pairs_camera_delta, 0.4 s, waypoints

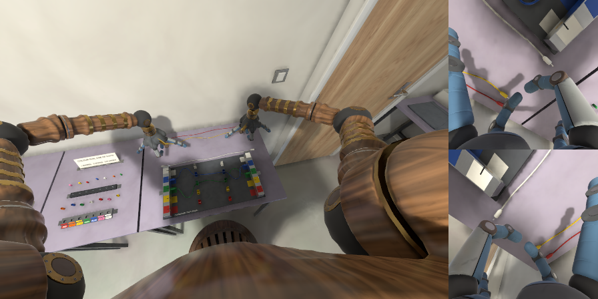R 158 -96 1037, 0 54 84, -16 -83 53, 14, tips 0 -17 163, 145 0 158, 0 17 163, -146 0 157. L -392 4 975, 0 53 85, 15 84 -53, 13, tips 0 17 163, 146 0 158, 0 -17 163, -141 0 162. Base. Camera 1755, 0 -53 -85

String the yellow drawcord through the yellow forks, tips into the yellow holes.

R: position x=+17 y=-64 z=+61 rotation rx=+0.7 ry=-0.9 rz=-1.1 grip=-1 thumb thumb_x=+0 thumb_y=+0 thumb_z=+0 index index_x=+0 index_y=+0 index_z=+0 middle middle_x=+0 middle_y=+0 middle_z=+0 ring ring_x=+0 ring_y=+0 ring_z=+0 | L: position x=-36 y=-56 z=+55 rotation rx=+0.2 ry=-1.0 rz=-0.9 grip=+1 thumb thumb_x=+0 thumb_y=+0 thumb_z=+0 index index_x=-1 index_y=+0 index_z=+0 middle middle_x=+0 middle_y=+0 middle_z=+0 ring ring_x=-6 ring_y=+0 ring_z=-5 | base forward=+0 left=+0 turn_left=+0.0
